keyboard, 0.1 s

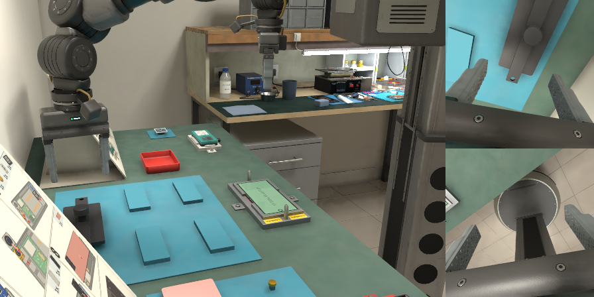R 115 181 1094, 0 100 0, 6 0 100, 110. L -264 291 731, 0 100 0, -90 0 -43, 80. Camera 390, 0 32 95, 100 0 0

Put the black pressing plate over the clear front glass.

L> d1 f6 s8 e1 x40
